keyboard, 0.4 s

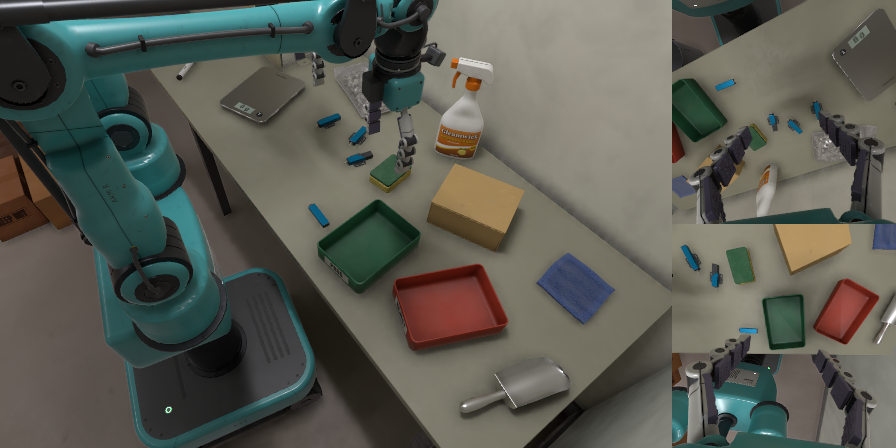R 83 531 552, 0 100 0, 40 0 -92, 96. L -66 566 837, 0 100 -1, -42 1 91, 98. Camera 1583, -1 81 59, 100 1 0

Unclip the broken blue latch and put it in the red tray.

R> a2 f54 w69 x58 L> d8 f16 w10 k11 q20 l1 x40
